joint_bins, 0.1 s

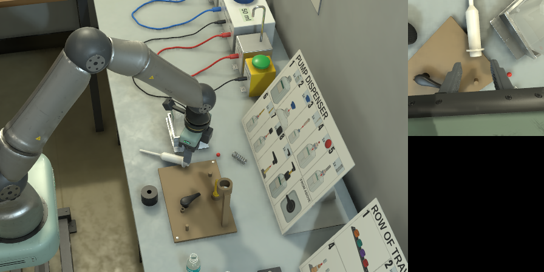R joints -17 35 -5 104 10 46 41, 522 132 78, -8 6 -99, 58 82 0, 47. Torso joints 504. Base. Camera 261 -1044 1529, 16 64 -75, 98 -21 3

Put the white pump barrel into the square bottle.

128 130 128 128 128 126 128 109 128 128 128 128
